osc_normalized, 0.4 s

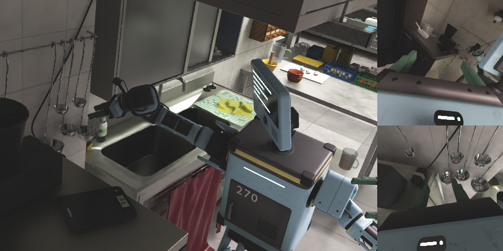R 380 -613 158, 34 -78 -52, -90 -44 7, 54. L 275 346 255, 63 -77 -7, -74 -62 26, 110. Camera 1466 417 936, -77 -44 -46, -56 81 17

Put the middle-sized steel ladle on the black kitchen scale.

[-0.227, -0.409, 0.108, -0.111, -0.094, -0.374, -0.13, 0.000, 0.000, 0.000, 0.000, 0.000, 0.000, -1.00]
